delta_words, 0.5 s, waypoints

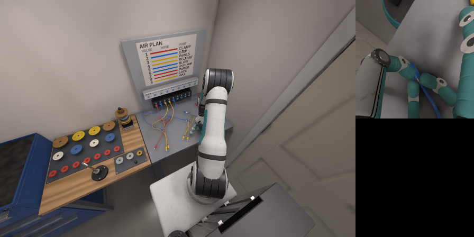R 192 808 538, 4 92 -40, -9 40 91, 12, tips 0 -12 130, 93 -31 143, 10 11 132, -10 10 132, -93 -31 143. Base. Camera 820, 0 77 64, 100 0 0

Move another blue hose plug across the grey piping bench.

R right 0 open 21t500488503i520494486m504509501r496510501l480494486 B500500500
